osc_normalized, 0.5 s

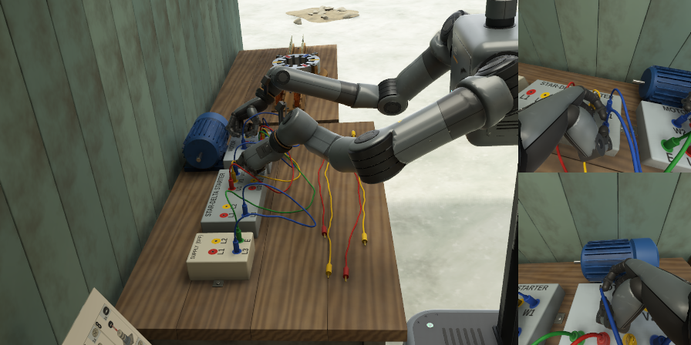R 715 -227 88, 4 65 -76, 97 -22 -14, 4, tips 17 32 107, 25 61 109, 6 44 75, -13 40 67. L 658 -57 81, 20 -61 -77, -88 -46 14, 2, tips 17 -33 106, 25 -58 108, 6 -44 68, -13 -40 60. Base. Camera 404 1354 814, 15 -87 -47, -99 -12 -10

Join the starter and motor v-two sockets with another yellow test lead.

[0.000, 0.000, 0.000, 0.000, 0.000, 0.000, 0.89, 0.003, -0.009, -0.003, -0.001, 0.009, 0.000, 0.000, 0.000, 0.000, 0.000, 0.000, 0.000, -0.001, -0.007, 0.005, 0.000, 0.000, 0.000, 0.89, 0.003, 0.014, 0.010, 0.002, -0.016, 0.003, 0.000, 0.001, 0.032, 0.001, 0.001, 0.032, 0.000, 0.000, 0.000]
